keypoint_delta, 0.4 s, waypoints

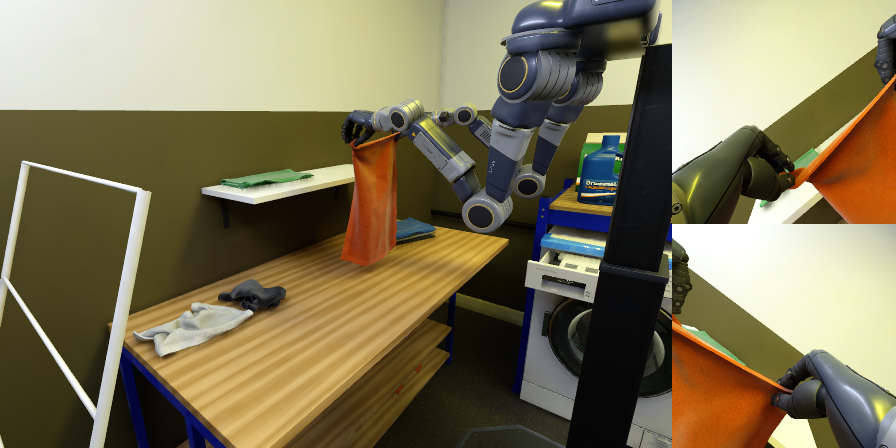R 211 54 1289, -62 71 33, -63 -71 33, 0, tips 19 40 126, 23 52 126, 8 50 127, -12 47 122, -28 49 109. L 56 55 1109, -40 71 58, 41 70 -58, 0, tips 15 -36 125, 21 -52 126, 4 -50 125, -13 -47 122, -28 -49 109. Base. Camera 1354, -1 28 96, 100 3 0

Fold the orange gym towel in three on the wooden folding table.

R477510522499499500499499501t500533484i496482491m497488493r500501500l500500500 L476509521495496501498502495t504468486i498521491m501509495l500500500
